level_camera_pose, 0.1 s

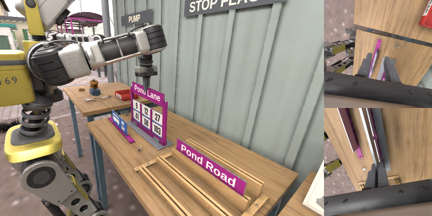R -77 227 895, 0 100 0, 80 0 60, 3. L -373 191 1087, 0 100 0, 80 0 60, 30. Base. Camera 493, 1 35 94, 100 -3 0
R481557474500600500580500560003 L407548522500600500580500560030 B500500500

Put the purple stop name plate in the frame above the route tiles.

R481563474500600500580500560000
